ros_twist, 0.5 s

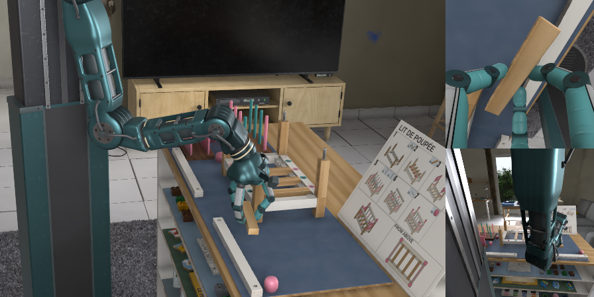R 351 281 81, 0 0 -100, -44 -90 -1, 28, tips 0 -26 152, 18 10 150, -18 10 150. Base. Camera 1487 -546 795, -78 51 -36, 54 84 4

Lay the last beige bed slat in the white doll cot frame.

twist: {linear: {x: -0.078, y: -0.080, z: 0.137}, angular: {x: 0.00, y: 0.00, z: 0.00}}
gripper: {position: 0.013}
thumb: {thumb_x: 0.000, thumb_y: 0.000, thumb_z: 0.000}
index: {index_x: 0.000, index_y: 0.000, index_z: 0.000}
middle: {middle_x: 0.000, middle_y: 0.000, middle_z: 0.000}
cmd_vel: {linear: {x: 0.000, y: 0.000}, angular: {z: 0.000}}
